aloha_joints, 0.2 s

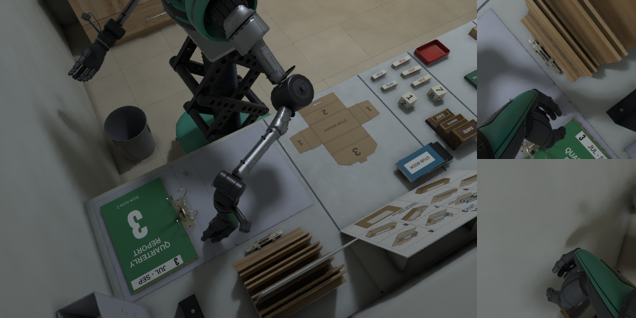R joints -12 42 -20 120 -22 -17 -164, 477 -159 915, 71 65 25, 56 -33 -76, 30, tips 15 24 124, 21 70 125, 4 70 125, -12 70 121, -27 72 109. L joints -23 53 39 91 60 -78 151, 375 632 873, 81 -3 -59, 58 -15 80, 20, tips 15 -28 124, 21 -64 125, 5 -64 125, -13 -64 121, -27 -68 109. Torso joints 288. Base. Camera 406 918 1824, -22 -42 -88, -84 54 -5
[-0.395, 0.924, 0.675, 1.589, 1.053, -1.361, 2.636, 0.21, 0.015, -0.028, 0.124, 0.021, -0.064, 0.125, 0.005, -0.064, 0.125, -0.013, -0.064, 0.121, -0.027, -0.068, 0.109, -0.213, 0.741, -0.353, 2.090, -0.383, -0.304, -2.857, 0.32, 0.015, 0.024, 0.124, 0.021, 0.070, 0.125, 0.004, 0.070, 0.125, -0.012, 0.070, 0.121, -0.027, 0.072, 0.109, 0.288, 0.000, 0.000, 0.000]

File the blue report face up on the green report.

[-0.547, 0.819, 0.881, 1.742, 0.960, -1.335, 2.554, 0.20, 0.015, -0.029, 0.124, 0.021, -0.064, 0.125, 0.004, -0.064, 0.125, -0.013, -0.064, 0.121, -0.027, -0.067, 0.109, -0.213, 0.741, -0.354, 2.090, -0.383, -0.306, -2.857, 0.32, 0.015, 0.024, 0.124, 0.021, 0.070, 0.125, 0.004, 0.070, 0.125, -0.012, 0.070, 0.121, -0.027, 0.072, 0.109, 0.288, 0.000, 0.000, 0.000]
